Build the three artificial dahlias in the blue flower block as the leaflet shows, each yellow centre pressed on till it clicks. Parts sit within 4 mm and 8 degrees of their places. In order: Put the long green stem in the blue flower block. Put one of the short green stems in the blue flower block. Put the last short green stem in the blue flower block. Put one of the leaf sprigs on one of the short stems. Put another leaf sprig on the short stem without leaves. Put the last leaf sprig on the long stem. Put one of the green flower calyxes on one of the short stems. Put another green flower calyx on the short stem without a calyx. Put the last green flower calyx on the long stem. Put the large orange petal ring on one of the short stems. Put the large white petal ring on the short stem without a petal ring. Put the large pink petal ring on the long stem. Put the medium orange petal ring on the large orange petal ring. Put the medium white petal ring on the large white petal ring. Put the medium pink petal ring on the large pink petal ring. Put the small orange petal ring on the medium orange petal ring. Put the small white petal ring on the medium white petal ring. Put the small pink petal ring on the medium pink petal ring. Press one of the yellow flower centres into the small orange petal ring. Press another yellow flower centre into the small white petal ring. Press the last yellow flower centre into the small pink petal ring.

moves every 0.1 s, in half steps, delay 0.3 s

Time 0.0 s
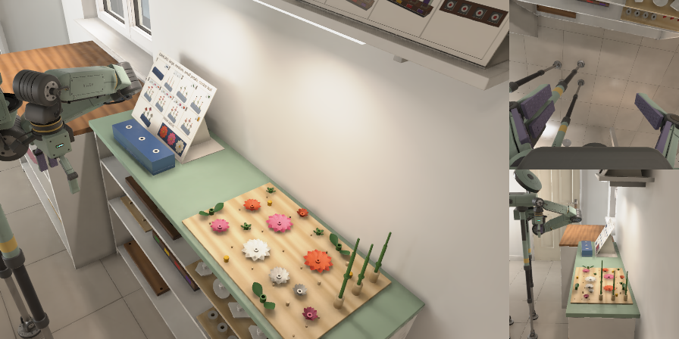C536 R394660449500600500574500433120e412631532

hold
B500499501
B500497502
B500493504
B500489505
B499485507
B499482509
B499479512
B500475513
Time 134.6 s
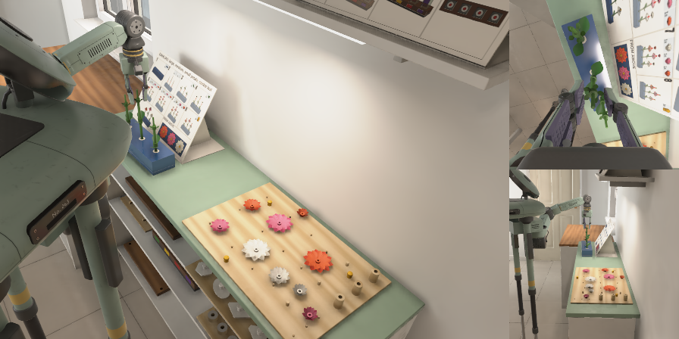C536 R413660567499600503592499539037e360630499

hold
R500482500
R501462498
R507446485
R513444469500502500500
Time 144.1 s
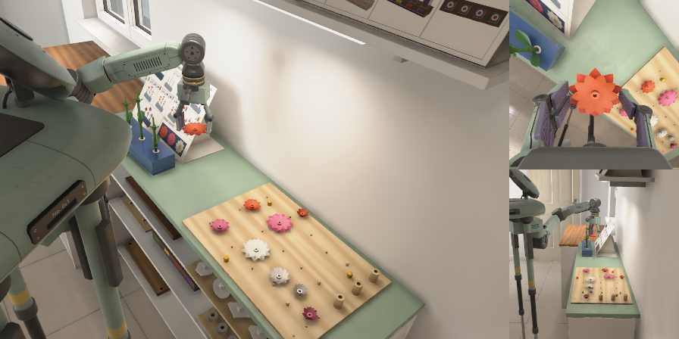C536 R462659528501600500598499481078e379630509

R420468571500490500500e472496484
R418468572502490501500e477490483
R420468571502490501500e482472474
R418470572502488501500e488470477
R419474573502488501500e496480486
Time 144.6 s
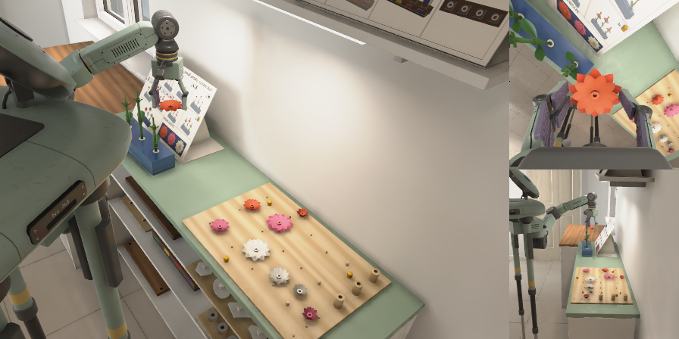C536 R443651545501600499599499489078e372629505

R416484576502490501500e500494497
R421494574502490501500
R416502576502490501500
R421512574502490501500
R425532570502490501500
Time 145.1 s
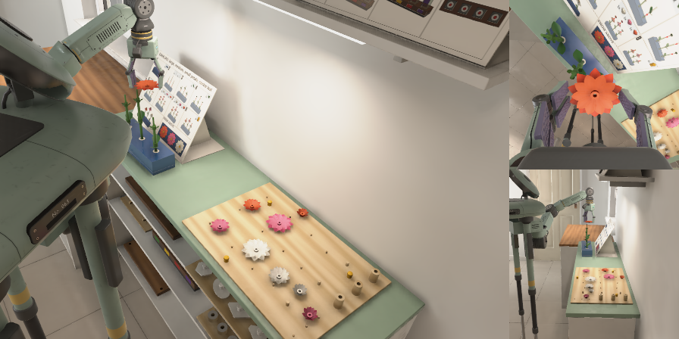C536 R418644567501600499600499500078e370624502

R430554564503490503500
R444566550
R463568534
R482556518
R493538508
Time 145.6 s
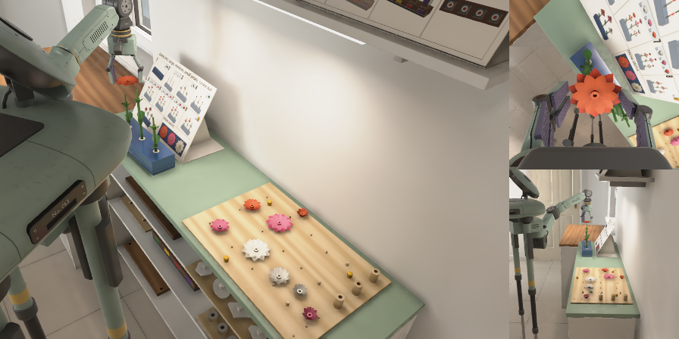C536 R398654583500600500600500508078e371630506

R499516502
R500506500
hold
hold
hold
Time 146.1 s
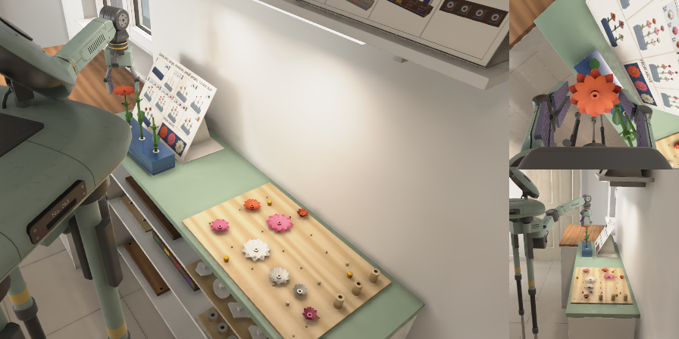C536 R396663586500600500600500508078e368634506

R500502500
R502508501
R502510501
R500510500
R498510499
R500512500
R500512500
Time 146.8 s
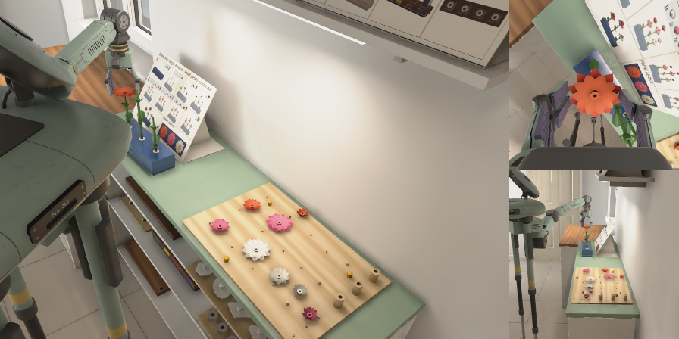C536 R396665586500600500600500508078e367635506

R500512500
R500510500
R500510500
R500510500
R500510500
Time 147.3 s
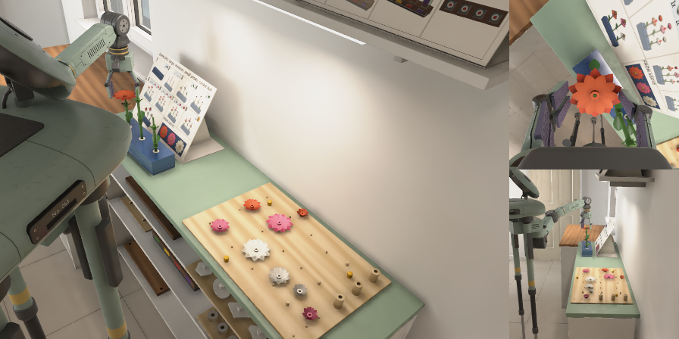C536 R396668586500600500600500508078e366636506

R500510500
R500512500
R500512500
R500510500
R500510500
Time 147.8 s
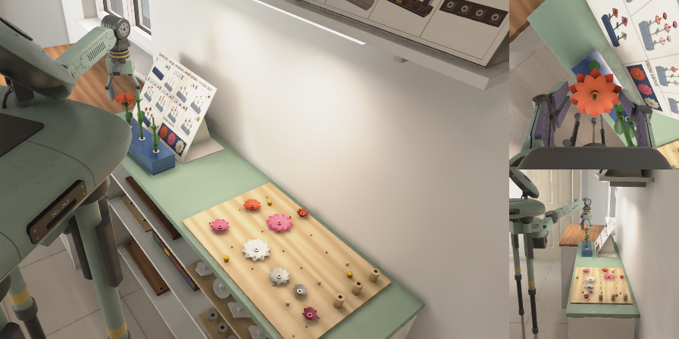C536 R396670586500600500600500508078e365638506

R500510500
hold
R500502500
hold
hold
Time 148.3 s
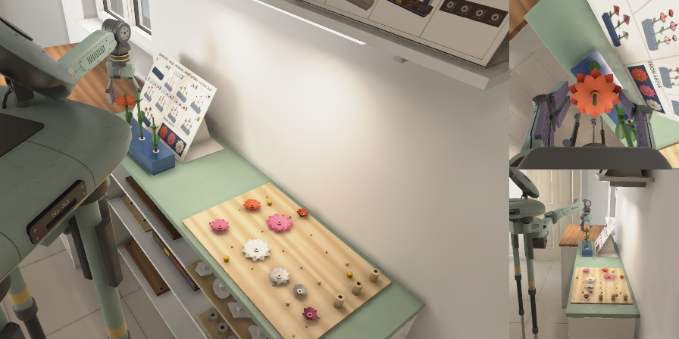C536 R396673586500600500600500508078e364639506

R500500500500500500514
hold
hold
hold
hold
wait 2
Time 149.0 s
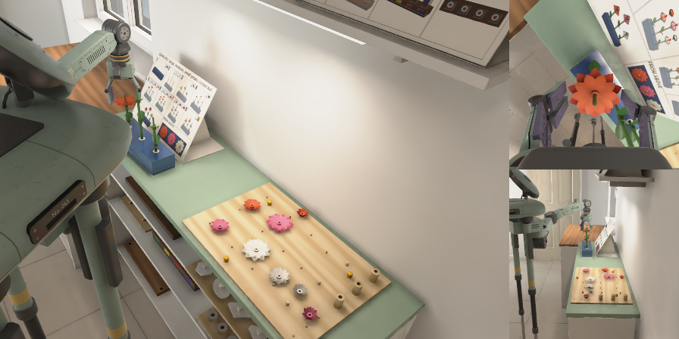C536 R396673586500600500600500508092e364639506

hold
R500482500
R504464498
R519454484
R537456466
R557468446500502500500
R567482428500504500500
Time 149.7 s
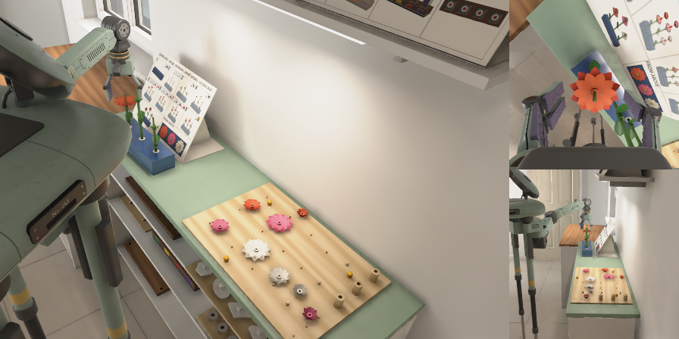C536 R397668585500600500600500508092e365636505

R563494414498506499500
R554498407
R551502407498504499500
R557504406498504499500
R564510410498504499500e489494488
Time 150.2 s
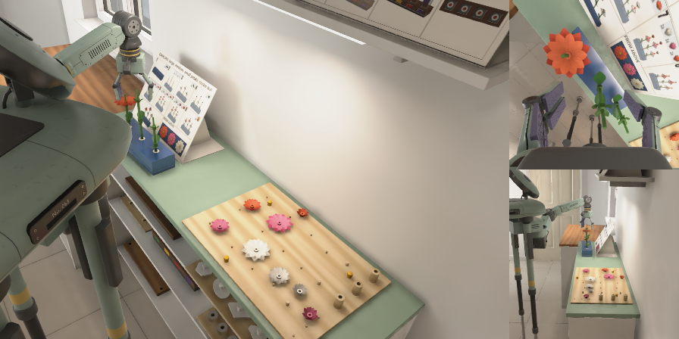C536 R412662568500600501600500505092e359633500

R567516418497504500500e501492496
R571520421496504499500e507494504
R572522419497504497500
R571524421498504499500
R572526419498506499500
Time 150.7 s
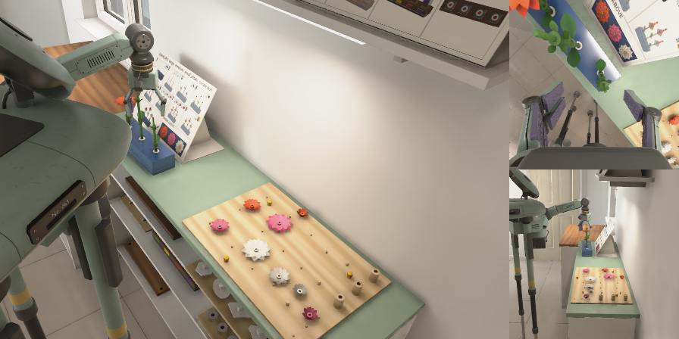C536 R428665544499600501600501502092e356632497

R573526421
R573526421498504499500
R572526422498504499500
R573526421498504499500e550484522
R574526423498504499500e559500532
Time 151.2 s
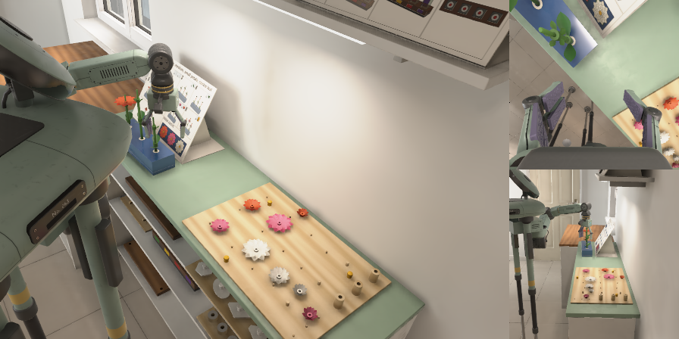C536 R447671523500600501600500498092e363630501

R575526422498504499500e570516541
R576526423498504499500e575510538
R574526426498504499500e582512536
R572526425498506499500e592520537
R575526425e596510527
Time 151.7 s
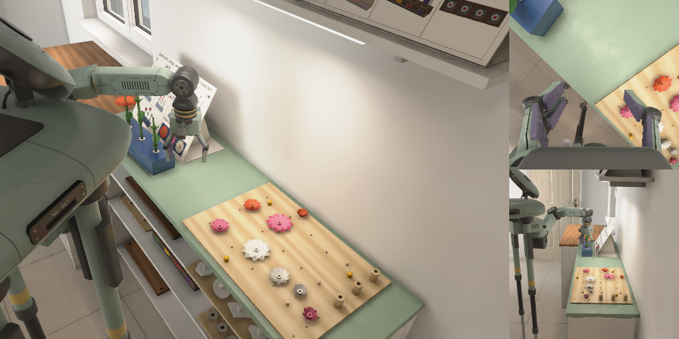C536 R467678502500600501600500495092e380629509

R575526425498504499500e599502516
R574526423498504499500e608522519
R572526425498504499500e606524512
R572528425498504499500e605508498
R572526425501504498500e603498488
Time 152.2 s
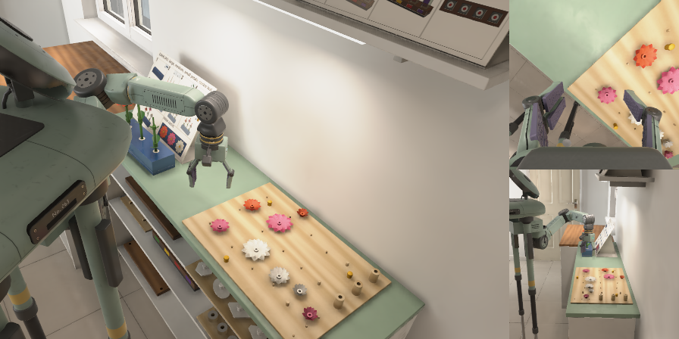C536 R487686481500600500600500491092e407633516

R571526426500504497500e601498481
R574530426498504499500
R571534429498504499500
R561540439
R545544454
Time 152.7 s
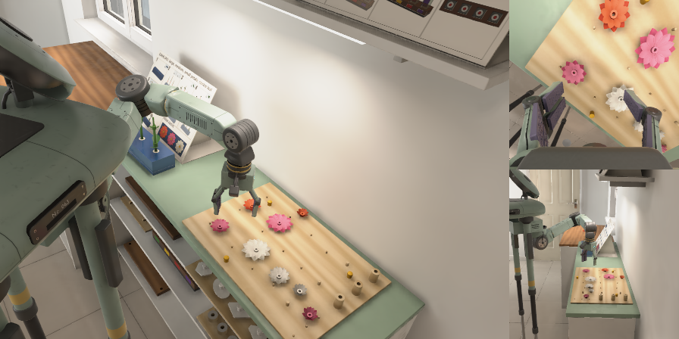C536 R506693461500600500599500487092e435634513

R524538478
R508528494
R500514500
hold
hold
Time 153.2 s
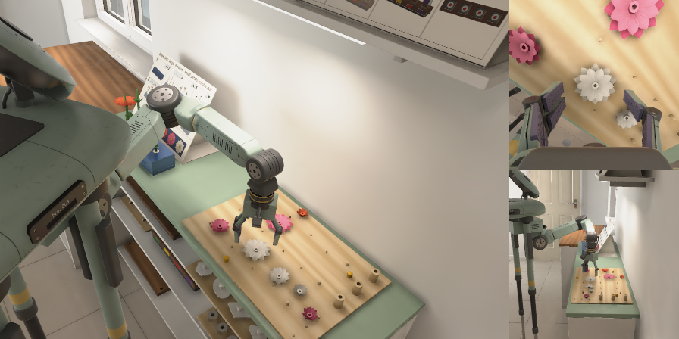C536 R518703449500600500599500486092e450637508

hold
R500512500
R500524500
R500530500
R500526500
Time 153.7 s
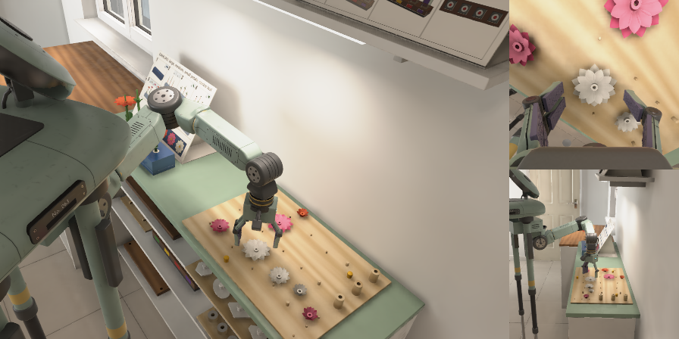C536 R518705449500600500599500486092e450638508

R500518500500502500500
R500510500
hold
hold
R502500501500500500483
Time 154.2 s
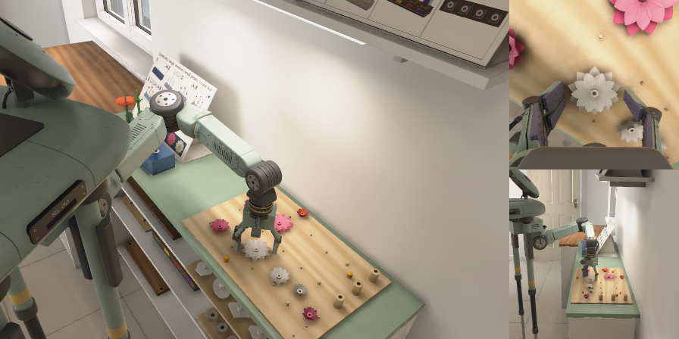C536 R518711449500600500599500485092e450641509

hold
hold
hold
hold
hold
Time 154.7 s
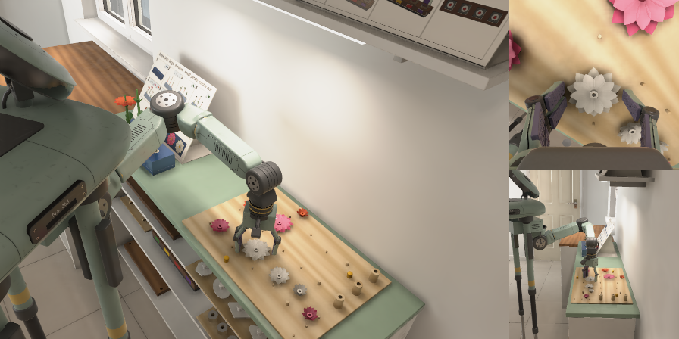C536 R518711449500600500599500485085e450641509

hold
R500500500500500500496
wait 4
R500482500
R496462502
R485444514500498500500
R474436530
R456438552500496500500
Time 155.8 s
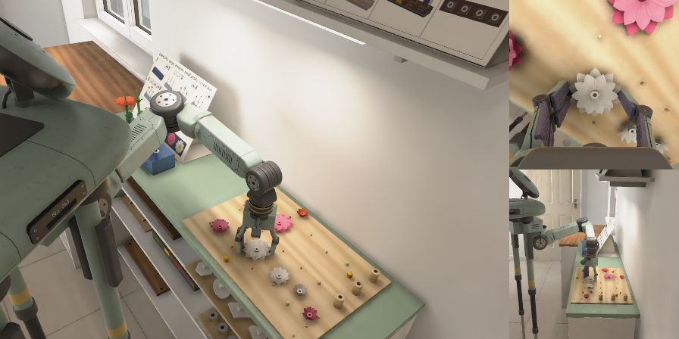C536 R518709449500600500599500485078e450639509

R443450567502494501500
R435458576502494501500
R432464576500494503500
R431466578499494502500
R429466576499494502500
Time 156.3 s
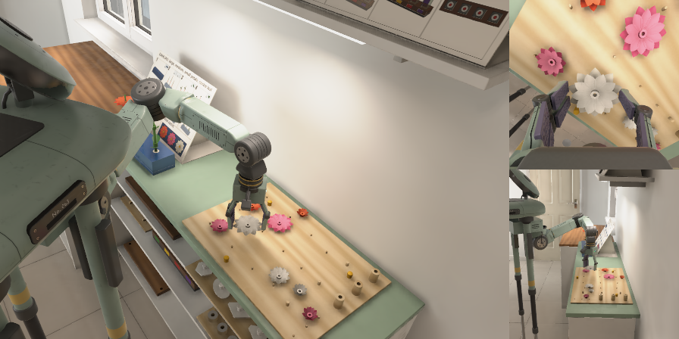C536 R507694461501600500599499489078e430633514

R431468575
R431468578502496501500
R432468576502494501500
R431468578500494503500
R431468578500494503500
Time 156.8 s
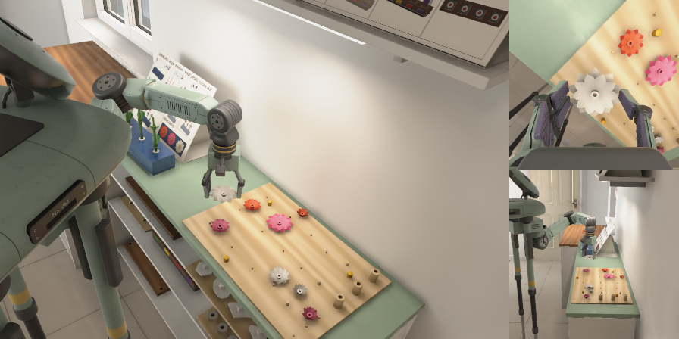C536 R489684481501600499600499493078e403634517

R431466578502494501500
R431466578500494500500
R432466576500494500500e433490471
R431466578500494503500e435472462
R432466576502496501500e446480467
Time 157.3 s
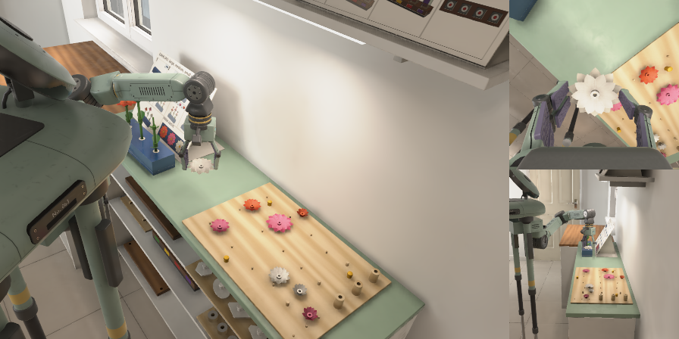C536 R470675502501600500600499498078e381637513

R432466579502496501500
R432468579502494501500e459486470
R432468576502494501500e465470464
R432468576502494501500e471480472
R432470576500494500500e479494485
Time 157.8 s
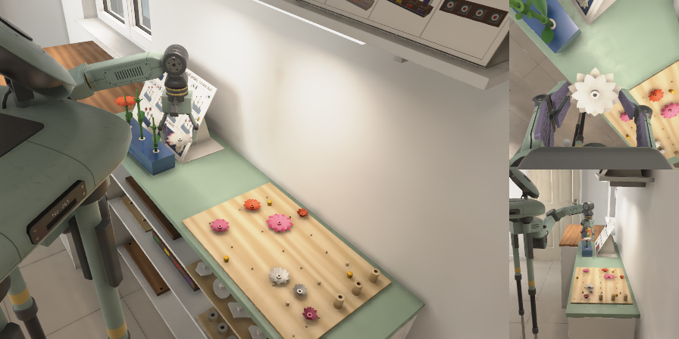C536 R453667521501600500600499502078e369634506

R432478576500494500500
R443494564502496501500
R454510550502496501500
R477522527e490506494
R492524509e491498492
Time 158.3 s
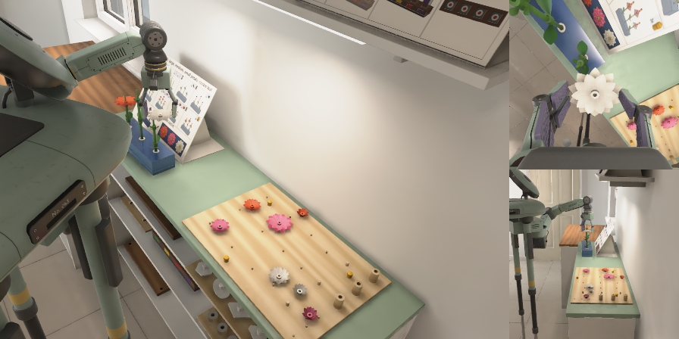C536 R433658543501600499600499508078e361631500

R500514500e495494493
Re498498499
R500502500
hold
R500502500
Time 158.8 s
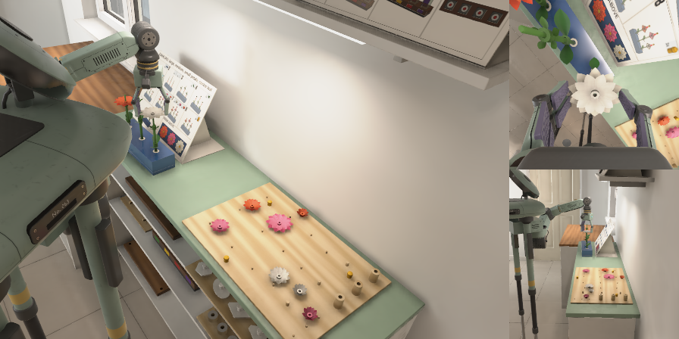C536 R429662548501600500600499509078e359632499

R500504500
R500508500
R500510500
R500510500
R500510500
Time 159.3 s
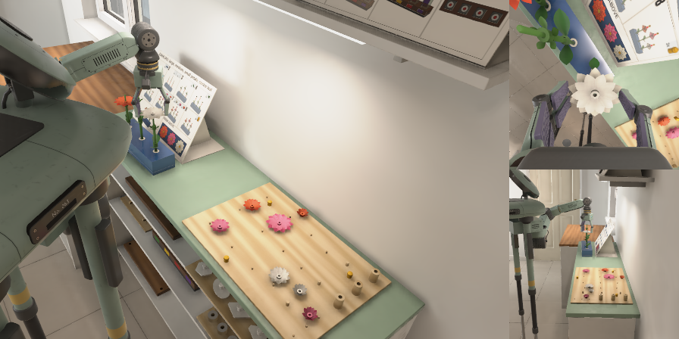C536 R429663548501600500600499509078e359632499

R500512500
R500512500
R500510500
R500510500
R500510500
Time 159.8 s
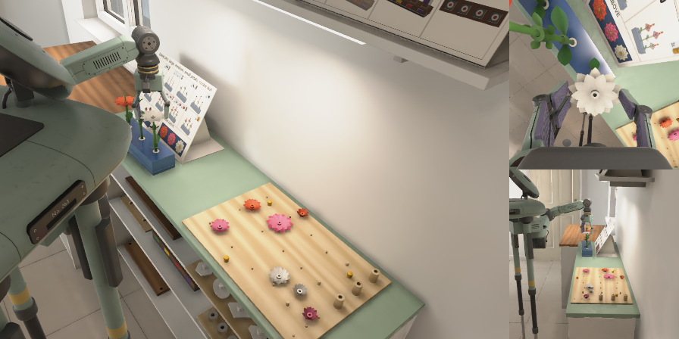C536 R429666548501600500600499509078e358634499

R500512500
R500512500
R500510500
R500510500
R500512500
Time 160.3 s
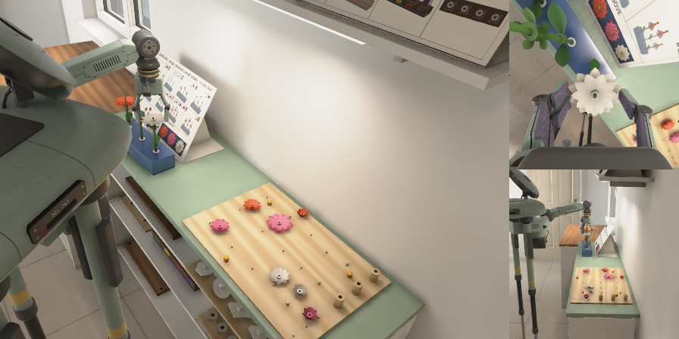C536 R429669548501600500600499509078e357636500

R500512500
R500510500
R500510500
hold
hold
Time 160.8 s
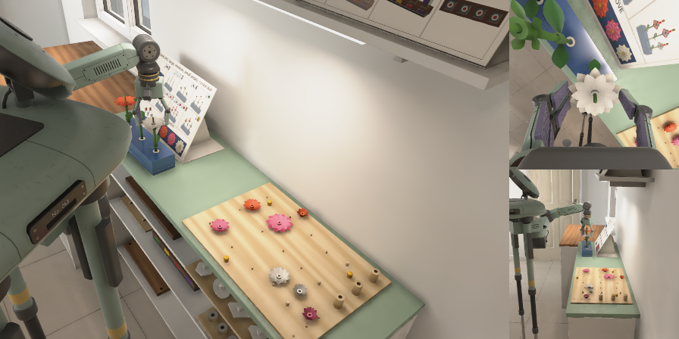C536 R428672548501600500600499509078e357637500

R500500500
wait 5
R500500500500500500514
hold
hold
hold
hold
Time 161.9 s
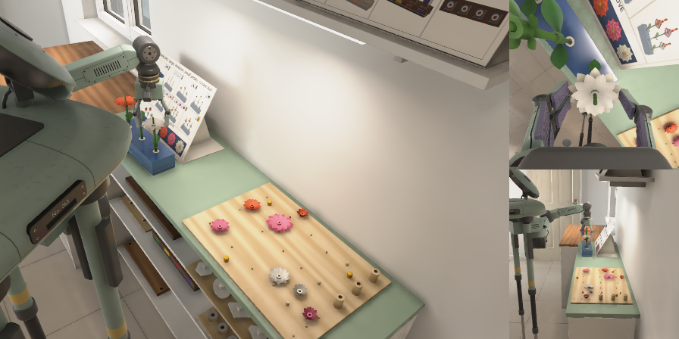C536 R428673548501600500600499509081e356637500

hold
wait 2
R500482500
R504464498
R518456482500504500500
R536460465500506500500
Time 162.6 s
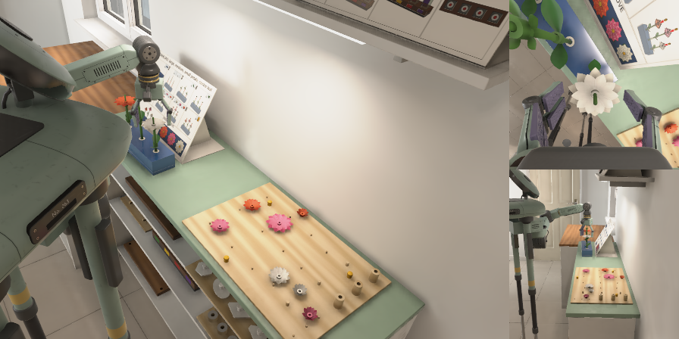C536 R428673548501600500600499509092e356637500

R560478446500508500500
R577500437500510500500
R589516436500512500500
R589524442500512500500
R594530443500512500500
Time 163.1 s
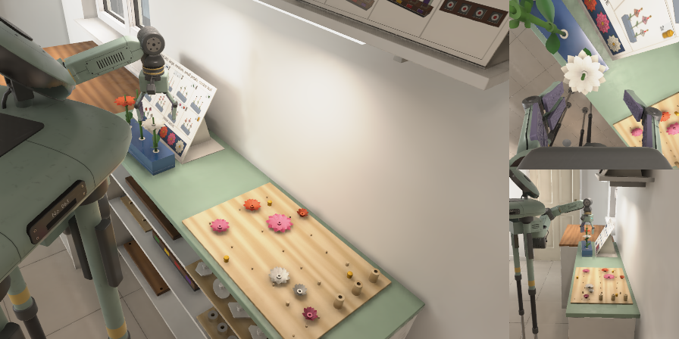C536 R438664539501600500600499505092e362631501

R594532443498512499500
R591532446498512499500e564494526
R592532445498512499500
R592532445500512500500
R592532445501512498500
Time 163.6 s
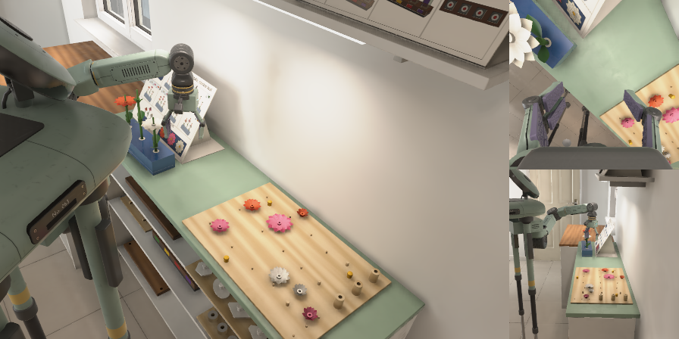C536 R463671524500600500600500494092e378630509

R592532445500512497500
R589530445498512499500
R592532442498512499500
R589532442501512498500
R589532442501510498500
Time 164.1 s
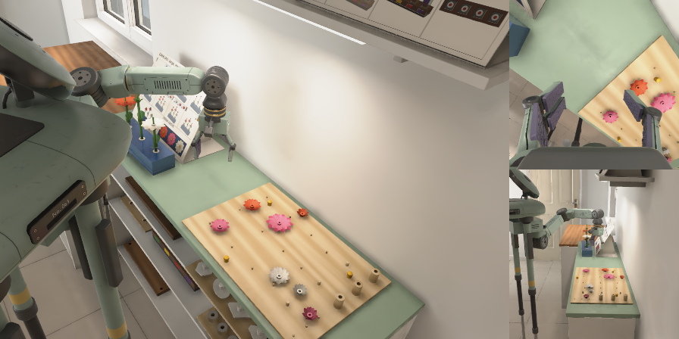C536 R485679510500600500599500484092e395630514

R588530444501510498500
R591532443500512497500
R591534443500512497500
R589536442501512498500
R585538444500512500500
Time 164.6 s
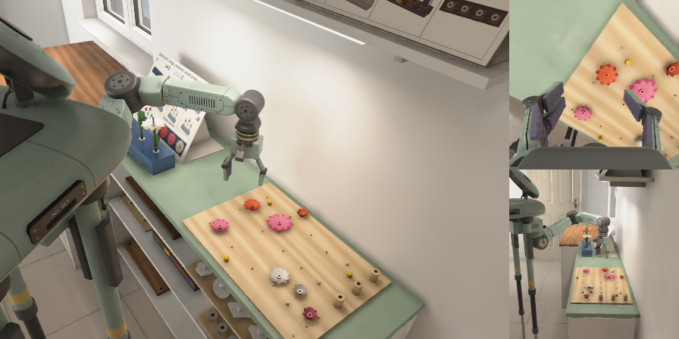C536 R512688493499600500596501472092e427633515

R573544455498510499500
R556548466500506497500
R531544482
R510528495
R502516501
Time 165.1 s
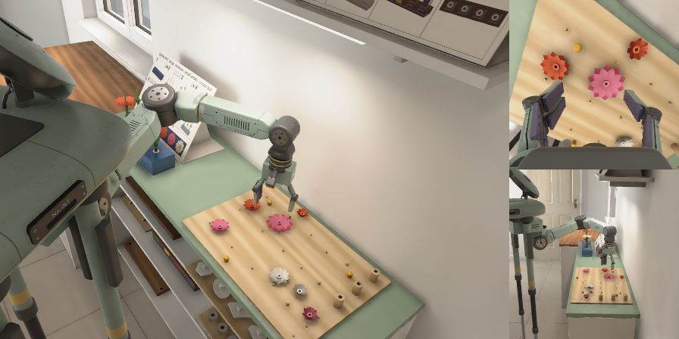C536 R532698480499600500593501463092e447638510

hold
hold
hold
R499510502
R497524500
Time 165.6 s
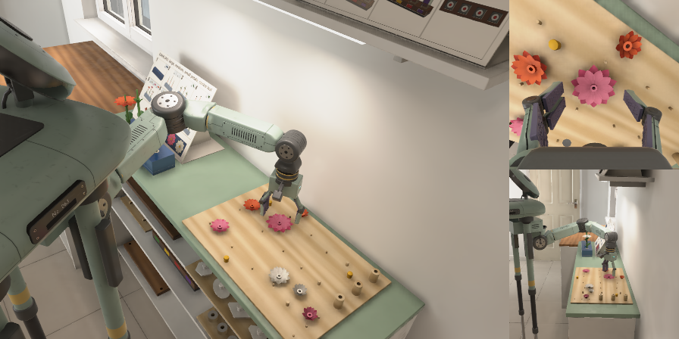C536 R536705477500600500593500462093e451642509

R497530500
R500526500
R500518500
R500510500
R500506500
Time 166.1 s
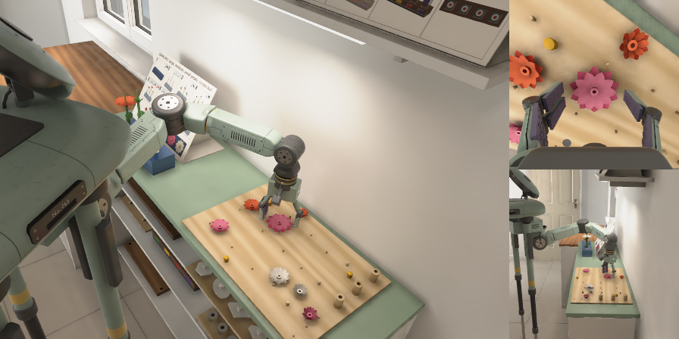C536 R536710477500600500593500462092e451644509

R500502500
hold
R500498500500500500483
hold
hold
hold
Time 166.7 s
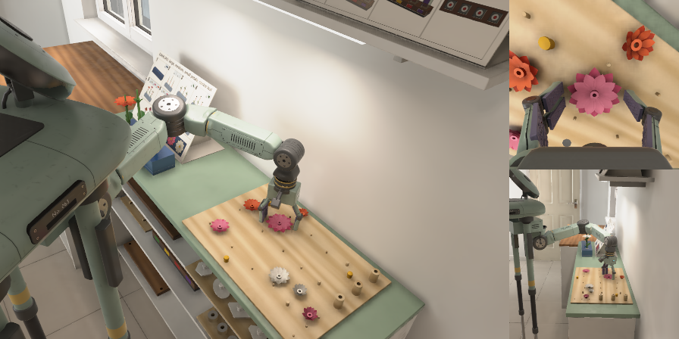C536 R536712477500600500593500462093e451645509

hold
hold
hold
R500500500500500500496
hold
hold
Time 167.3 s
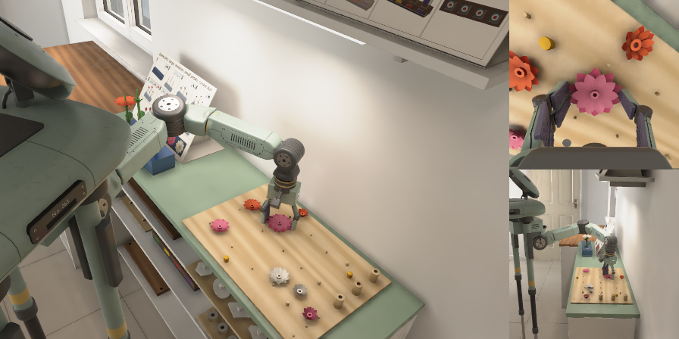C536 R536711477500600500593500462078e451645509

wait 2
R500484500
R497464503
R484442510500498500500e479464500
R466432521
R445434537500494500500
R429446549499490502500
R422454557499490502500
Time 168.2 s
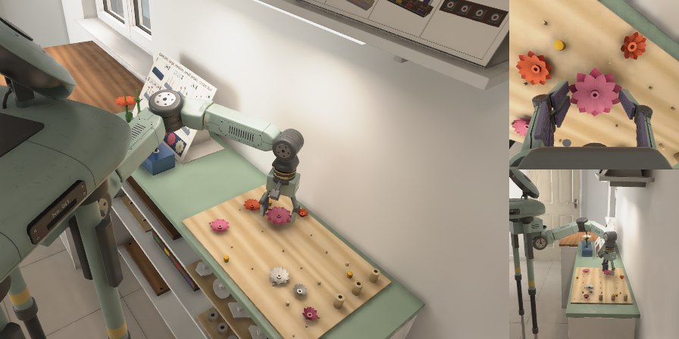C536 R533702479501600500593500463078e449641509

R420458560499490502500
R419462557500490503500
R419464557500490503500
R418462559500492503500
R417462560499492502500
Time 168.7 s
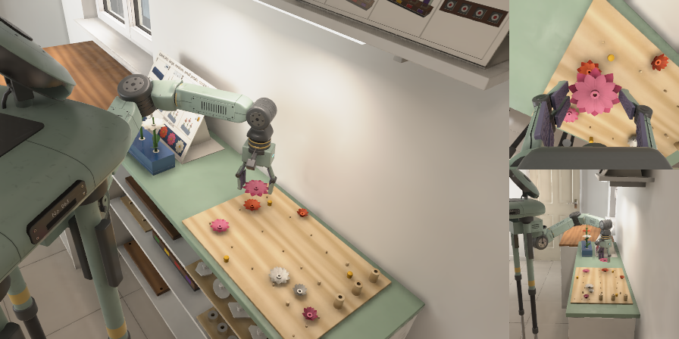C536 R514689493501600500596499471078e428633514

R419462557500490500500
R418462559500490500500
R418460559500490503500
R421462556500492503500
R419462557500492503500e430490480
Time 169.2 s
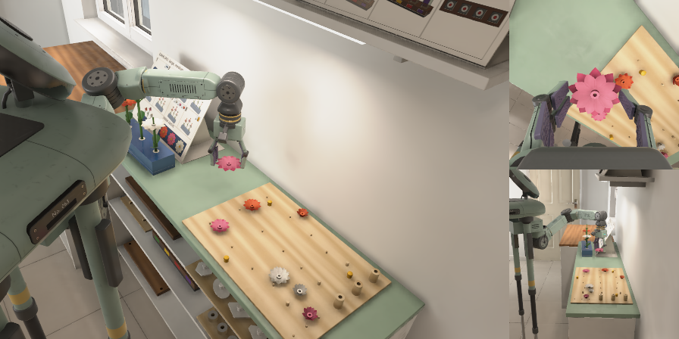C536 R489677510501600500598499480078e399630514

R419462557500490500500e434490478
R418462562500490500500
R421464559502492501500
R421464561500492503500
R422462560500492503500
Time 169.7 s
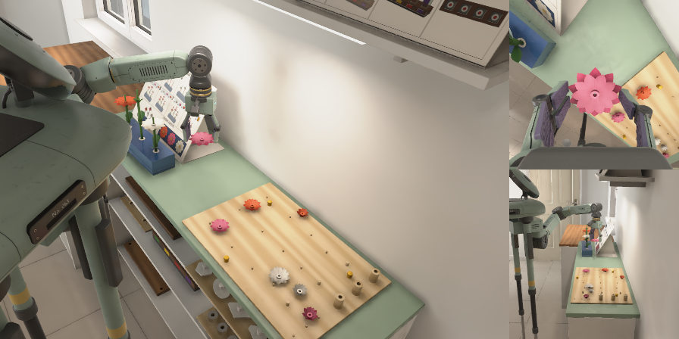C536 R467666526501600500599499488078e381628509

R422460557500490500500
R422460557500490500500
R422460557502490501500
R421462559502490501500
R417462560502490501500
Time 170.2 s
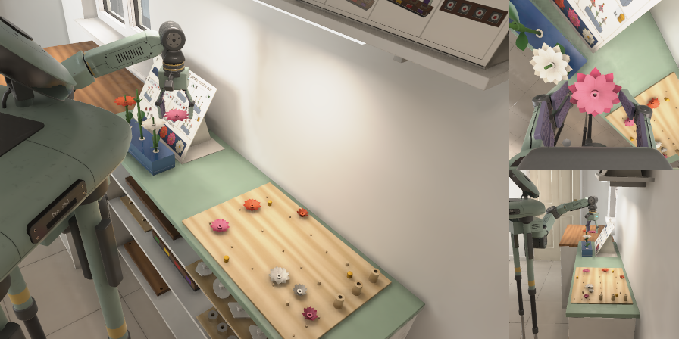C536 R446656542501600500600499497078e370628504

R420466560502492501500
R420470560502490501500
R422476560502490501500e499486492
R432490555502492501500e501492496
R449504544
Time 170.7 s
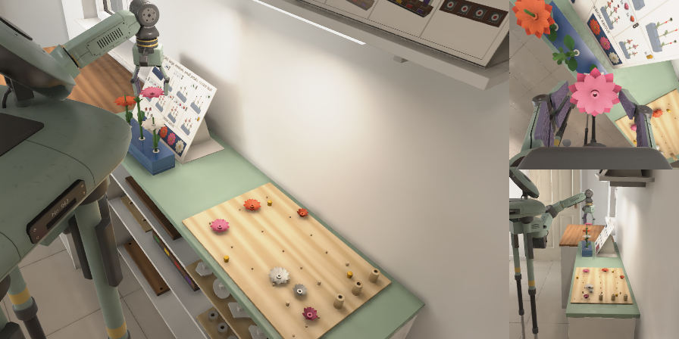C536 R424646558501600500600499506078e366626501

R474518525
R491522511
R499516502
hold
hold
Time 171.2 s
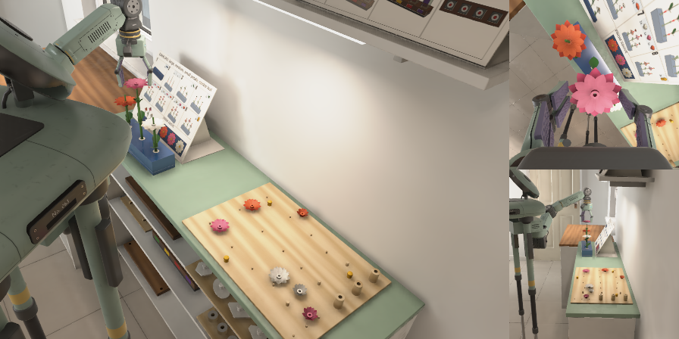C536 R412647567500600500600499509078e365626501

hold
R503502500
R502506501
R500510500
R500510500
R500510500
R500510500
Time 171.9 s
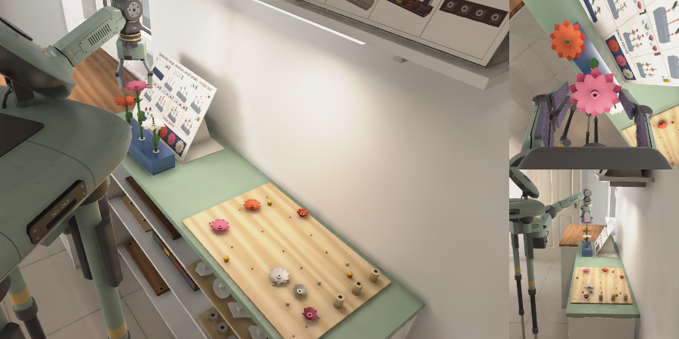C536 R412649567500600501600500509078e365627501

R500512500
R500512500
R500510500
R500510500
R500510500
